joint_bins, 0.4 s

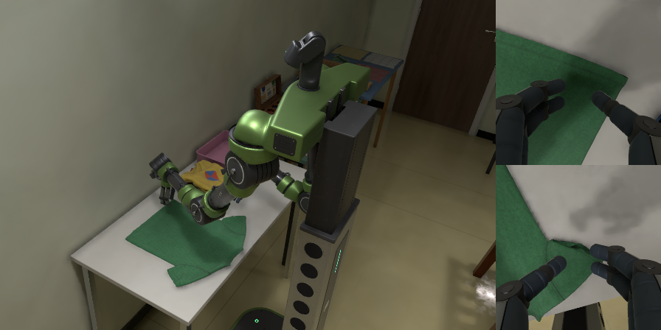R joints 7 -17 125 40 -98 108, 364 -187 89, 0 0 -100, -28 -96 0, 27, tips 0 -23 145, 12 22 146, -12 22 147. L joints -23 29 65 32 -72 122, 611 -60 63, -1 3 -100, 22 -98 -4, 30, tips 0 24 145, 12 -23 146, -12 -23 147. Torso joints 649. Base. Camera -401 1190 1328, 38 -74 -55, -86 -50 8

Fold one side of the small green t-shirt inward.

142 108 124 129 132 96 56 128 128 128 128 128 128 128 128 128 114 146 92 123 144 127 61 128 128 128 128 128 128 128 128 128 128 128 128 128
